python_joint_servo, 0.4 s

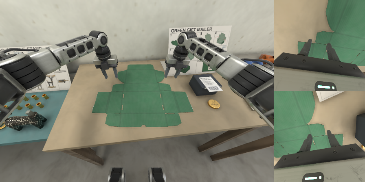R joints 72 22 -65 50 70 -91 23, 591 -202 86, -1 9 -100, 1 -100 -9, 50. L joints 78 21 -81 54 82 -86 33, 581 151 91, 0 -8 -100, 0 -100 8, 50. Torso joints 395. Base. Head 0 49. Camera 118 0 485, 66 0 -75, 0 -100 0
right.servo_j([1.255, 0.391, -1.128, 0.877, 1.228, -1.590, 0.404])
right.gripper.move(0.050)
left.servo_j([1.369, 0.358, -1.411, 0.950, 1.434, -1.494, 0.578])
left.gripper.move(0.050)
torso.move(0.395)
base.move(0.000, 0.000, 0.000)
head.move(0.000, 0.851)

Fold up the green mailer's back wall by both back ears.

right.servo_j([1.251, 0.397, -1.126, 0.891, 1.224, -1.583, 0.415])
left.servo_j([1.366, 0.314, -1.407, 0.878, 1.428, -1.476, 0.550])
